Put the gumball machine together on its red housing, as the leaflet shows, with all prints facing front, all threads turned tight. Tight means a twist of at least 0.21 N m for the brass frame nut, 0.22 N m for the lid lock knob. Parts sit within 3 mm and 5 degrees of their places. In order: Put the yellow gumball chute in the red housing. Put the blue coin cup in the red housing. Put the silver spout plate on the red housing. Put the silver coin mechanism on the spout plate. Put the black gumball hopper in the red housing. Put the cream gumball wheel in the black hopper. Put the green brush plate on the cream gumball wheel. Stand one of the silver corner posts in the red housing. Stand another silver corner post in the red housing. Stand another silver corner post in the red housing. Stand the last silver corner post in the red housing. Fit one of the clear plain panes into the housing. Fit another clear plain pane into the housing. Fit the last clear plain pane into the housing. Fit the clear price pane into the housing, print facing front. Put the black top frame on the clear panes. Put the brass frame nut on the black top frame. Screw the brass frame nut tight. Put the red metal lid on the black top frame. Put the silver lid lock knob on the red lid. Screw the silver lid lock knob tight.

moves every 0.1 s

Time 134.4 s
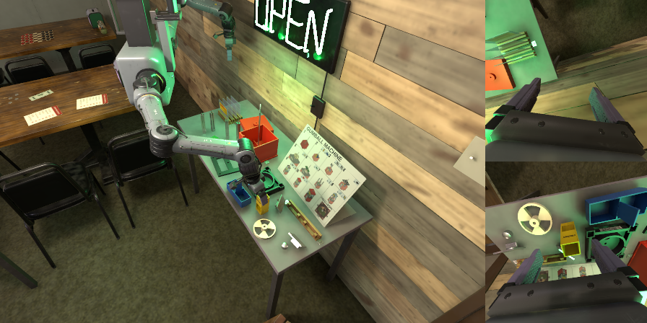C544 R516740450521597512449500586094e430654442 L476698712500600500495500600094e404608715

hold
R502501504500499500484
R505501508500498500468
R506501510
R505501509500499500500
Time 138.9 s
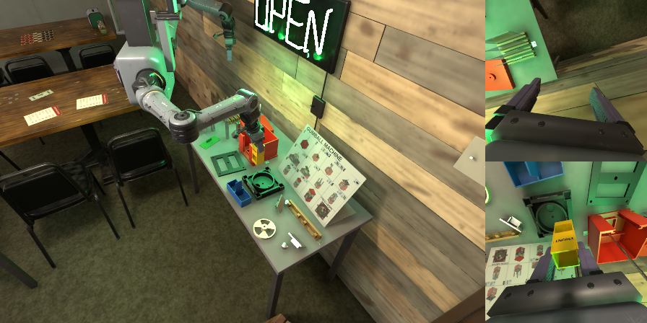C544 R517719509521597512450500586043e447647452 L476698712500600500495500600094e404608715

R492488560e526473525
R492491560501501501500e528475531
R493494561e529483534
R493496560500500500500e529490537
R493500557e527495538
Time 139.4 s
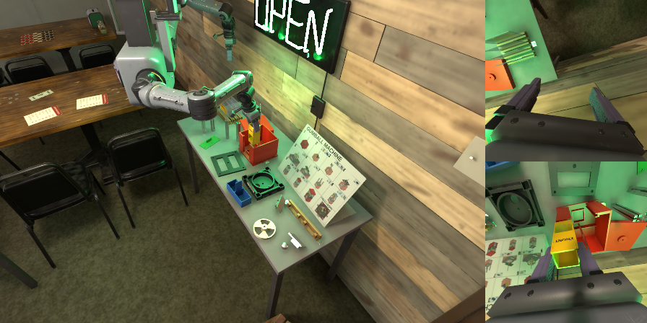C544 R513715543521597512450500587043e463636469 L476698712500600500495500600094e405608715

R495503549e523498536
R497509532
R498516516
R499528505
R500537501
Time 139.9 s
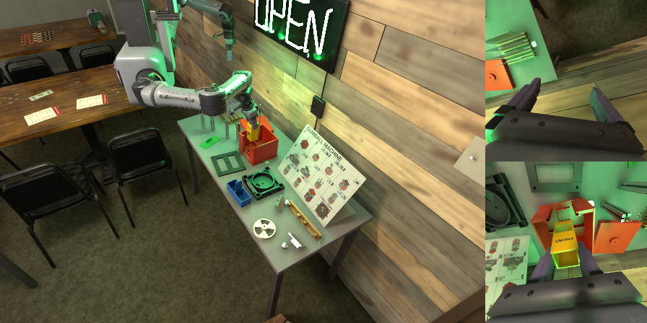C544 R512725555520597512450500587043e471639481 L476698712500600500495500600094e404608715

R500543500
R500543500
R500536500
R500526499
R500513499
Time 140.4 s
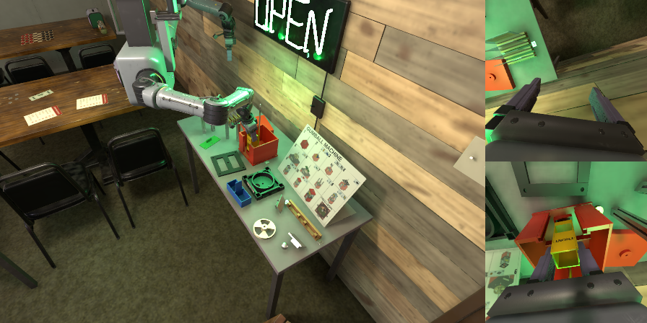C544 R512744555520597512450500587043e473651483 L476698712500600500495500600094e404608715

R500504500
hold
hold
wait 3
R500500500500501500500
R500503499
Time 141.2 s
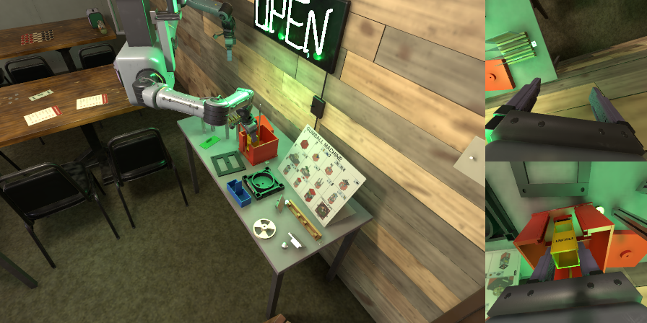C544 R512745555521597512451500587043e473652483 L476698712500600500495500600094e404608715

R500505499
R500505499
R500504500
R499505500
R499505500
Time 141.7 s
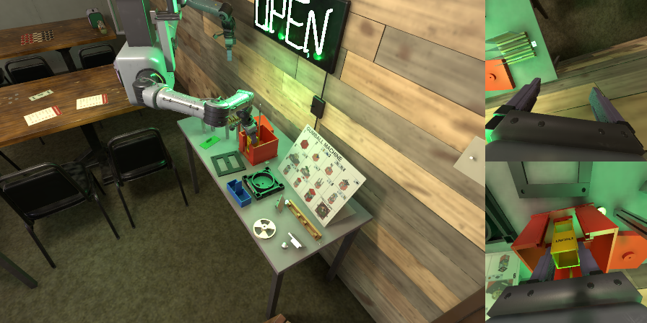C544 R512748555521597512451500587043e473653483 L476698712500600500495500600094e404608715

R500505500
R500505500
R500505500
R500505500
R500505500
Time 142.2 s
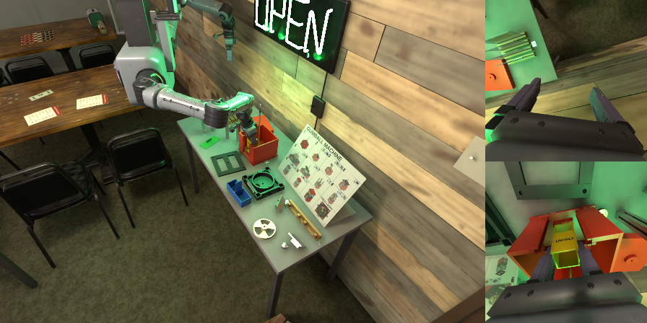C544 R512751555521597512451500587043e473655483 L476698712500600500495500600094e404608715

R500504500
R500500500
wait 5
R500500499500500500510
R500500499500500500509
hold
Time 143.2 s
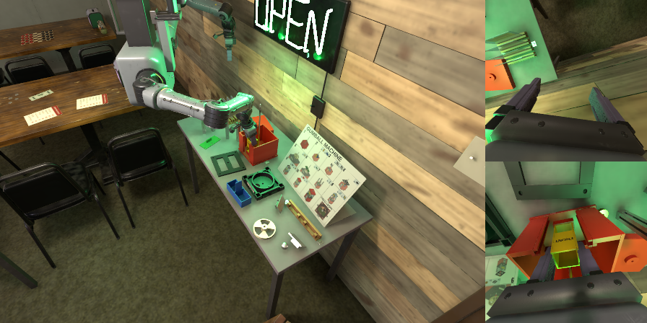C544 R512751555521597512451500587043e473655483 L476698712500600500495500600094e404608715

hold
hold
hold
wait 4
R498489499
R495479497
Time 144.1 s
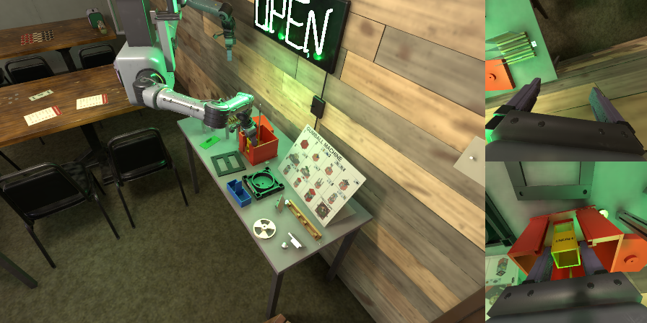C544 R511749555521597512451500587052e473654482 L476698712500600500495500600094e404608715

R494477493
R493480488500500500497
R490483474
R487485461500500501493e476489463
R485486451e469489458
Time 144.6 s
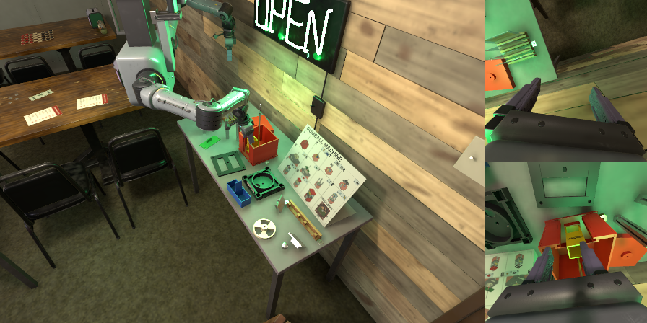C544 R506738543521597512451500587051e466649470 L476698712500600500495500600094e404609715

R483487446499499501483
R482489445499498501500
R482492445499498502494
R485497443
R489501442499499502500
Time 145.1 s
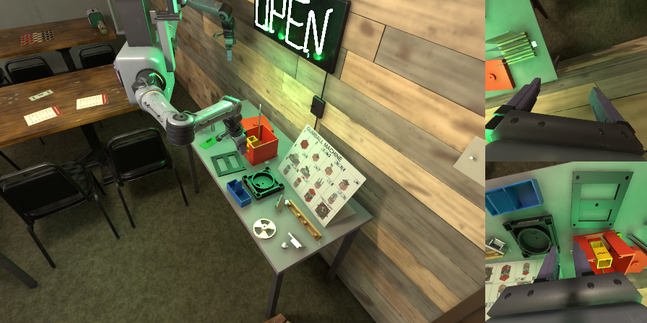C544 R497733513519598511449500586028e442648448 L476698712500600500495500600094e404608715

R490504442
R490506443499499501500
R490509445
R492511450
R495512463
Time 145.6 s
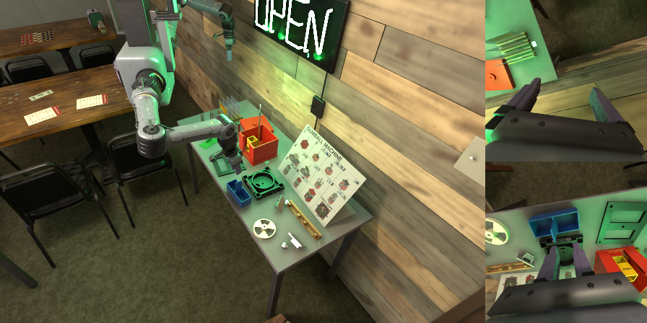C544 R492736485517598511448500585028e419652438 L476698712500600500495500600094e404608715

R497511477
R499507490
hold
hold
hold
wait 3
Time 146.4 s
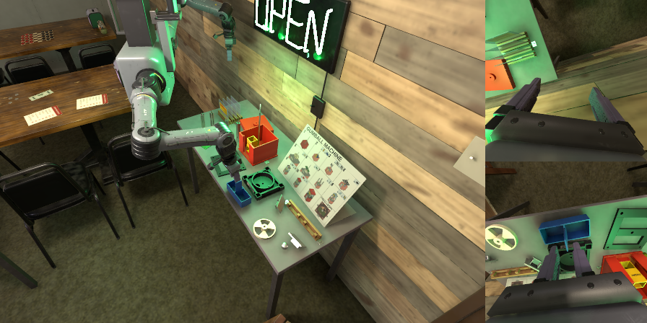C544 R491740476517598510448500585028e416652437 L476698712500600500495500600094e404608715

R503513501
R506526502499499500500
R506531503e517501504
R505527503500500500500
R503516501
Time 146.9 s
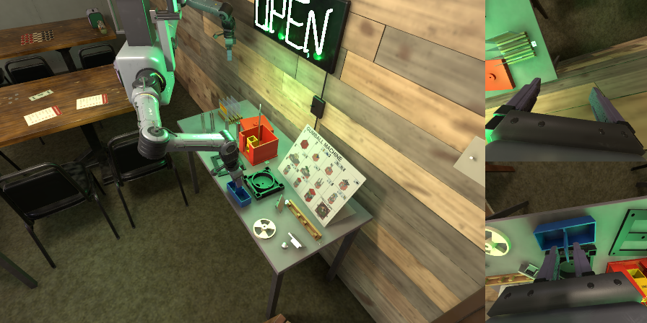C544 R493752477516598510447500585028e422653439 L476698712500600500495500600094e405608715

hold
hold
R500499500500500500472
hold
hold
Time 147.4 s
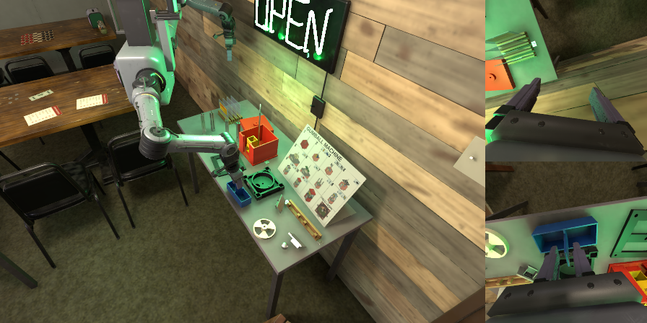C544 R493753477516598510447500585028e423653439 L476698712500600500495500600094e405608715

hold
hold
hold
hold
hold
R500489500
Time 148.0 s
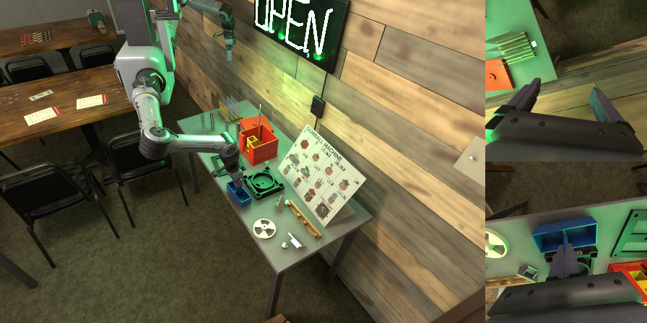C544 R493753477516598510447500585003e423653439 L476698712500600500495500600094e405608715

R501476502500498500500
R503463511500492500500
R505456521500485500500
R508456532500476500500
R511459540500470500500e527485511
